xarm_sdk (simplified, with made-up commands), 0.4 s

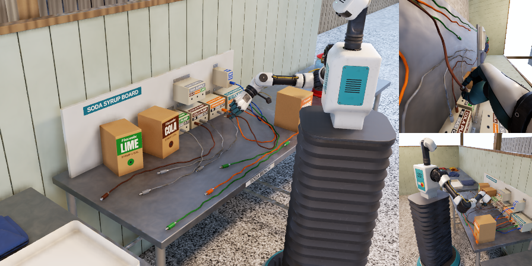R 459 -363 132, 66 -5 -75, 8 100 0, 3, tips 8 34 124, 17 58 126, 7 46 62, -10 44 55, -22 42 51. Base. Camera 319 1708 1053, 13 -89 -44, -99 -15 1
arm.set_servo_cartesian([459.1, -362.6, 131.8, 179.7, 41.5, 175.0])
arm.set_gripper_position(22)
arm.move_thumb(7.8, 34.2, 123.6)
arm.move_index(16.7, 57.8, 125.5)
arm.move_middle(6.8, 45.6, 62.0)
arm.move_ring(-10.3, 43.5, 55.4)
arm.move_little(-21.8, 41.6, 50.9)
base.move(0.0, 0.0, 0.0)

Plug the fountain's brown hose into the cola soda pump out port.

arm.set_servo_cartesian([506.4, -418.0, 108.6, 180.1, 42.1, 156.9])
arm.set_gripper_position(0)
arm.move_thumb(13.3, 59.5, 113.3)
arm.move_index(21.0, 32.5, 113.4)
arm.move_middle(6.8, 44.6, 63.0)
arm.move_ring(-10.4, 43.7, 55.0)
arm.move_little(-21.3, 41.5, 51.2)
base.move(0.0, -0.1, 0.0)
